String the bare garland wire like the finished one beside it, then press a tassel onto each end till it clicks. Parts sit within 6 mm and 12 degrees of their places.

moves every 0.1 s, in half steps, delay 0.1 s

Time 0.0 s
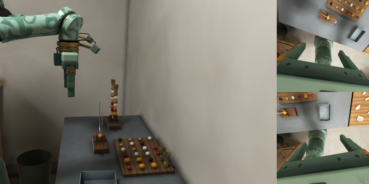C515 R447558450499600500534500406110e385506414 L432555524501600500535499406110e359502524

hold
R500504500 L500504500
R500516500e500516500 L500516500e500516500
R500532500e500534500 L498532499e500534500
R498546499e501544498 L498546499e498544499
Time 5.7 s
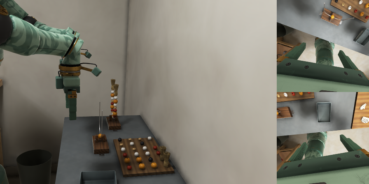C515 R450572448500600500534500406110e426502380 L428568531501600500535499406110e366506573

R521410478 L465414557
R521410478 L465412557
R522408476 L465412559
R522408476 L465412559
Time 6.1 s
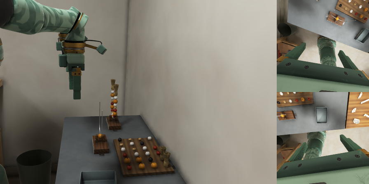C515 R454553443500600500535500406110e430492374 L420550544502600500535499406110e359495586

R522410476 L465414557
R521410478 L465412557
R521408478 L467412558
R520408475 L465412557
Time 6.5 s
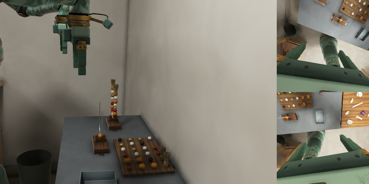C515 R459533438500600500535500406110e433480370 L413532556501600500535500406110e350481596

R520410475 L465412557
R519412477 L465412557
R519422479 L469420553
R515434482e504472495 L472430547497500501500
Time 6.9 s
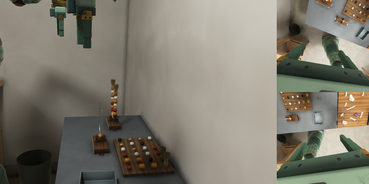C515 R463514433500600500535500406110e435469367 L406514568501600500535500406110e341469602

R511452487e504478500 L478446535
R507468492e503484499 L487464523
R503484497 L493482512
hold
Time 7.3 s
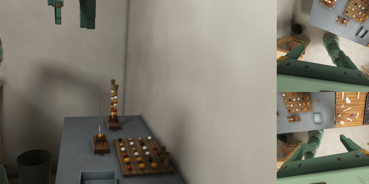C515 R466505431499600500535500406110e435466367 L402504575501600499534499406110e336464603

R500500500
hold
hold
R498502499 L500502500
R500508500e499500497 L500508500e499506502
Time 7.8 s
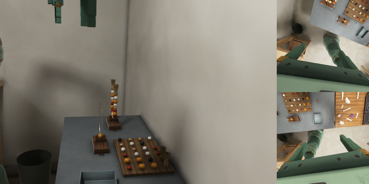C515 R466505431499600500535500406110e436466367 L402504575501600499534499406110e336464603

R500516500e500504496 L498516499e499510502
R500522500e500510496 L498522499e499516502
R498528499e500518496 L500526500e499524502
R498534499e499526497 L500534500e499530502
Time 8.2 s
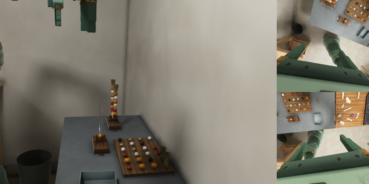C515 R466510431499600500535500406110e436468367 L402508575501600499534499406110e336467603

R500540500e499534497 L498542499e500538500
R500546500e499534497 L500548500e497538501
R500550500e499536497 L500548500e499538502
R500546500e499538497 L500544500e499538502
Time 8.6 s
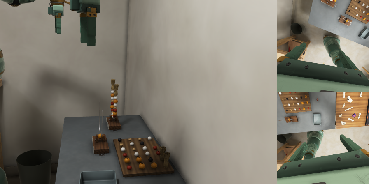C515 R466520431499600500535500406110e436475366 L402518575501600499534499406110e336475603

R500536500e501534498 L498538499e500536500
R498532499e501530498 L498534499e500532500
R498532499e501530498 L498532499e502532501
R500536500e501534498 L500536500e502536501
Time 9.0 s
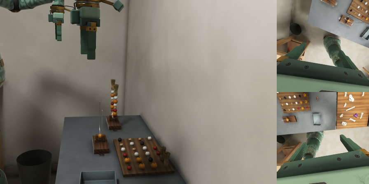C515 R466527431499600500535500406110e436482366 L402526575501600499534499406110e336483603

R500534500e501532498 L500534500e502534501
R500534500e501530498 L500532500e501532503
R498538499e501536498 L498538499e501536503
R498544499e503542499 L498544499e501542503
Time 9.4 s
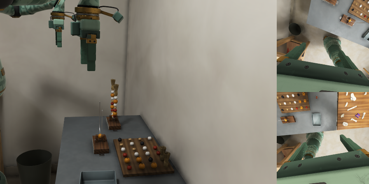C515 R466535431499600500535500406110e436490366 L402534575501600499534499406110e336490604

R500546500e503544499 L500546500e501544503
R500546500e503544499 L500546500e501546503
R500546500e503544499 L500546500e501546503
R500546500e503544499 L500546500e501546503
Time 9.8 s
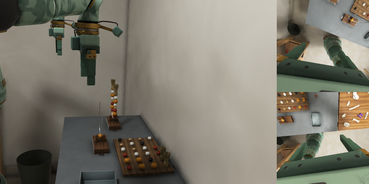C515 R466546431499600500535500406110e437499365 L402544575501600499534499406110e336500604

R500544500e503542499 L500544500e503542503
R500544500e503542499 L500544500e501542503
R498540499e503538499 L498540499e501540503
R498542499e503538497 L498540499e501540503
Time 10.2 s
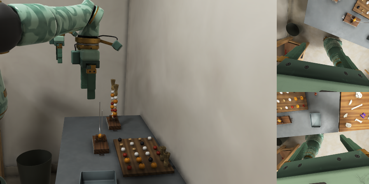C515 R466555431499600500535500406110e437508365 L402554575501600499534499406110e336509605

R498542499e503542497 L498542499e503542503
R500544500e504544500 L500544500e503544503
R500544500e504544500 L500546500e503544503
R500546500e505544498 L500546500e503546503
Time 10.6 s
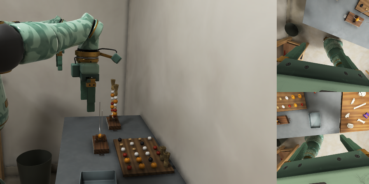C515 R466564431499600500535500406110e438517365 L402563575501600499535499406110e336518605

R500546500e505544498 L498544499e503546503
R500548500e505546498 L498546499e503546503
R500546500e505546498 L500546500e503546503
R500544500e505546498 L500546500e503544503
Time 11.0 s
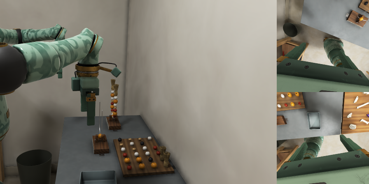C515 R466575431499600500535500406110e439527364 L402573575501600499534499406110e337528606

R498542499e505542498 L500542500e505542504
R498546499e505544498 L500544500e505544504
R501544498e505544498 L500544500e505546504
R500542500e505544498 L498544499e503544503
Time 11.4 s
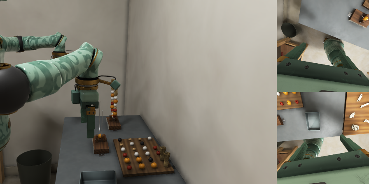C515 R466584431499600500535500406110e440536364 L403583575501600499534499406110e337538607

R498540499e505542498 L498542499e503540503
R498542499e505540498 L498540499e503540503
R500538500e507538498 L500538500e503538503
R500536500e507538498 L500536500e503538503
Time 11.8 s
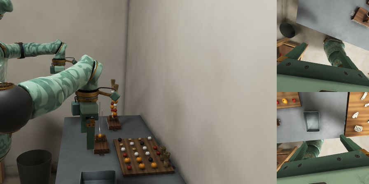C515 R466593431499600500535500406110e442545363 L402591575501600499534499406110e338546608

R498530499e505536498 L498530499e503538503
R498524499e505530498 L498524499e503532503
R498516499e505522498 L498516499e503522503
R498510499 L498510499e499512502
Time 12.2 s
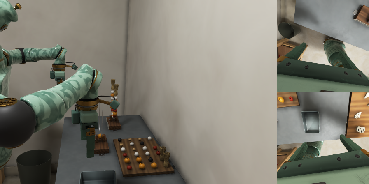C515 R466598431499600500535500406110e443551363 L402597575501600499534499406110e338553608

hold
L498500499
hold
hold
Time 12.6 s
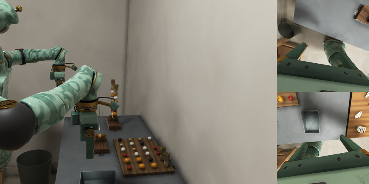C515 R466598431499600500535500406110e443551363 L402597575501600499534499406110e338553608

hold
hold
B503503500
B507506500
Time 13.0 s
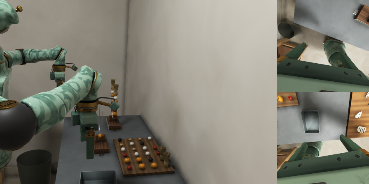C515 R466599431499600500535500406110e443551363 L402597575501600499534499406110e338553609

R501500503 B511510500
B515514500
B519518500
B522521500
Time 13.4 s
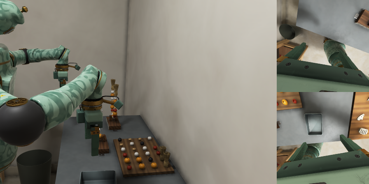C515 R470598438499600500535500406110e447551370 L406597583501600499534499406110e342553616

B524523500
B526525500
B528526500
B529527500
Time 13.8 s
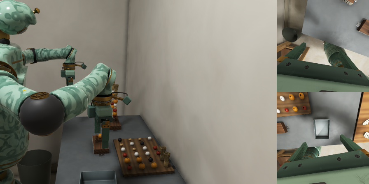C515 R476599452499600500535500406110e454551384 L413597596501600499534499406110e349553630

B529527500
B528526500
B527525500
B525524500
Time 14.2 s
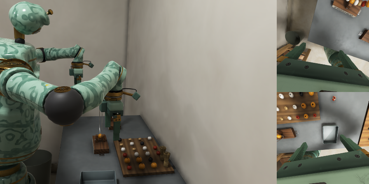C515 R484599467499600500535500406110e461551399 L420597611501600499534499406110e356553644

B523522499
B519518500
B516515500
B512511500
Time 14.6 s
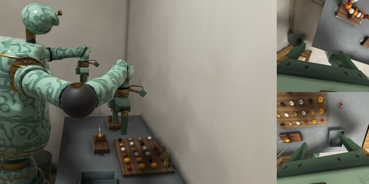C515 R489599477499600500535500406110e466551409 L426597622501600499534499406110e361553655

B508508500
hold
hold
hold
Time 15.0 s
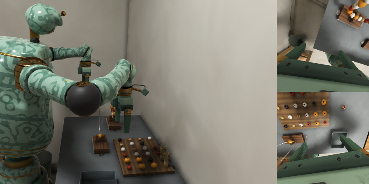C515 R490599480499600500535500406110e467551412 L427597624501600499534499406110e363553658

hold
hold
hold
hold
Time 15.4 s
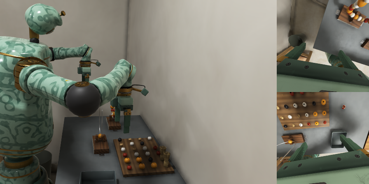C515 R490599480499600500535500406110e467551412 L427597624501600499534499406110e363553657

R501506515500496500460
R501514537500490500460
R502528563500482500460
R501542582500476500461
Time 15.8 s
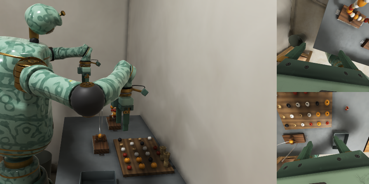C515 R491602487499600500541500409068e472553418 L427597624501600499534499406110e363553657

R502554591500470500500
R503564593500468500500
R504574587503466499500
R503580578503466499500
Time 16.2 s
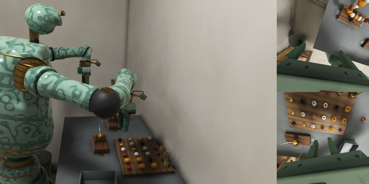C515 R491615506499600499561500420033e482562435 L427597624501600499534499406110e363553657

R501580558501470498500
R500576540501476498500
R500560522503486499500
R501540509503494499500
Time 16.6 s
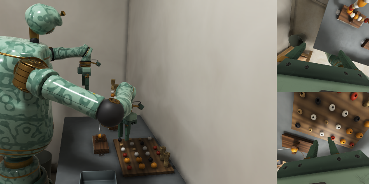C515 R492631516499600500573501432033e482573444 L427597624501600499534499406110e363553657

R499518502
hold
R498500499
hold
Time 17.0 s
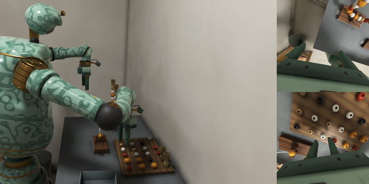C515 R491633516499600500574501433033e482575444 L427597624501600499534499406110e363553657

hold
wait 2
R501510498
R501522498
R501536498
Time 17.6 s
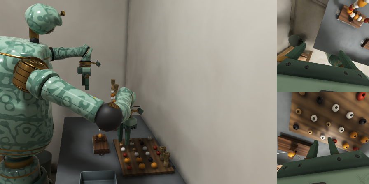C515 R492636516499600500574501433033e481576444 L427597624501600499534499406110e363553657

R500542500e488532504
R498536499
R498524499
R500514500
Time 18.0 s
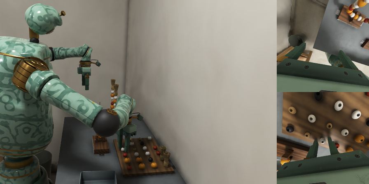C515 R492643516499600500574501433033e479581444 L427597624501600499534499406110e363553657

R500506500
R500502500
hold
R498498499500500500467
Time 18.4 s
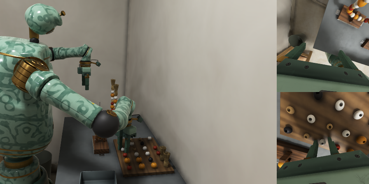C515 R492644516499600500574501433033e479582445 L427597624501600499534499406110e363553657

R498498499
hold
hold
R500490500
R500474500500504500500
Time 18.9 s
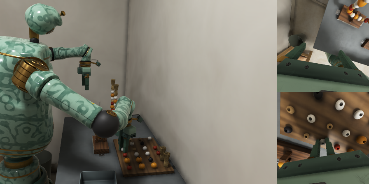C515 R492644516499600500574501433019e479581445 L427597624501600499534499406110e363553657

R499448497500510500500
R497420492500520500500
R497398486499528502500
R494390481499532502500
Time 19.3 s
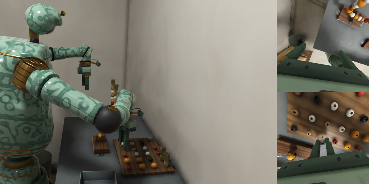C515 R492631515500600501566501425019e482572442 L427597624501600499534499406110e363553657

R490388477499536502500
R485390473499538502500
R480392469499538502500
R472394468499538502500
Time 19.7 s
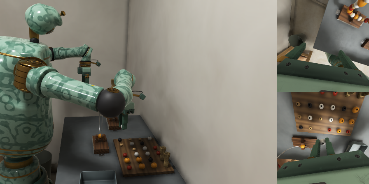C515 R489608510499600501545501411019e483555436 L427597624501600499534499406110e363553657

R461402473499534502500
R451420477499528502500
R453444484499518502500
R460468491499508502500e495478496
